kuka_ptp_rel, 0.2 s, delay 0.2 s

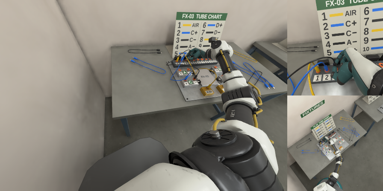R joints 32 68 64 90 -55 19, 547 -637 65, 40 54 -74, 82 -58 2, 2, tips 17 34 106, 18 58 108, 7 45 62, -10 44 55, -22 42 50. Torso joints 208. Base. Head -27 48. Camera 142 -42 487, 46 -30 -84, -45 -89 7

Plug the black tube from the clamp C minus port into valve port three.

PTP_REL {A1 -0.93, A2 0.43, A3 0.52, A4 0.64, A5 0.60, A6 0.20}
GRIP(0.0)
